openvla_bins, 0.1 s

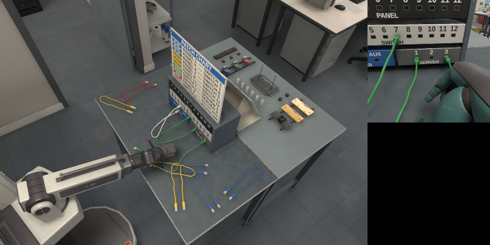R -86 133 1550, -5 -4 100, 98 -19 5, 10, tips 15 28 122, 15 68 123, 6 37 87, -8 31 78, -18 32 71. Base. Camera 1400, 0 -59 -80

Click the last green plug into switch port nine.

113 131 127 123 112 104 28 128 128 128 128 128 128 128 128 128 128 128 128 128 128 128 128 128 128
